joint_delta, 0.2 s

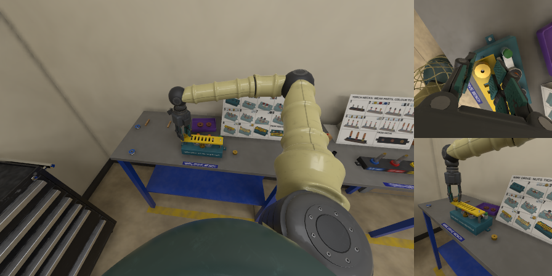R joints 99 58 75 113 -88 -81 -133, 679 -286 132, 0 0 -100, 13 -99 0, 36. Torso joints 700. Base. Head -35 45. Camera 117 -48 701, 58 -40 -71, -57 -82 0

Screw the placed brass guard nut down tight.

R500500498499500502379482 T501 B500500500
